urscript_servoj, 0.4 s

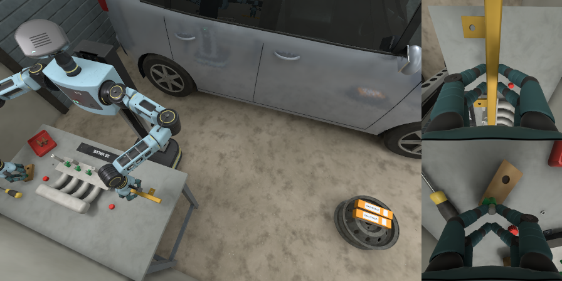R joints 90 49 -113 75 -84 68 45, 542 -331 887, 0 0 -100, -94 35 0, 8, tips 18 -12 131, 19 13 131, -19 5 130, -19 -7 131. L joints 74 83 -71 109 -91 93 25, 420 400 1016, 0 0 -100, 100 -1 0, 13, tips 19 15 131, 19 -14 131, -19 -14 130, -19 15 131. Torso joints 741. Base. Camera 511 877 1950, -42 -21 -88, -34 94 -6
servoj([1.5715, 0.8523, -1.9665, 1.3089, -1.4652, 1.1864, 0.7918]) # right
rq_move(236) # right
set_thumb([0.018, -0.012, 0.131]) # right
set_index([0.019, 0.013, 0.131]) # right
set_middle([-0.019, 0.005, 0.130]) # right
set_ring([-0.019, -0.007, 0.131]) # right
servoj([1.2884, 1.4483, -1.2425, 1.9000, -1.5862, 1.6245, 0.4318]) # left
rq_move(225) # left
set_thumb([0.019, 0.015, 0.131]) # left
set_index([0.019, -0.014, 0.131]) # left
set_middle([-0.019, -0.014, 0.130]) # left
set_ring([-0.019, 0.015, 0.131]) # left
set_torso([0.741])
set_base([0.000, 0.000, 0.0000])

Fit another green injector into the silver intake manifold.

servoj([1.7059, 0.9047, -1.9228, 1.4324, -1.4548, 1.3376, 0.7415]) # right
rq_move(255) # right
set_thumb([0.018, -0.004, 0.127]) # right
set_index([0.019, 0.000, 0.125]) # right
set_middle([-0.019, -0.007, 0.124]) # right
set_ring([-0.019, 0.005, 0.124]) # right
servoj([1.2899, 1.4502, -1.2409, 1.9021, -1.5847, 1.6268, 0.4323]) # left
rq_move(255) # left
set_thumb([0.019, -0.007, 0.121]) # left
set_index([0.019, 0.024, 0.105]) # left
set_middle([-0.019, 0.022, 0.106]) # left
set_ring([-0.019, -0.021, 0.107]) # left
set_base([0.000, 0.000, 0.0001])
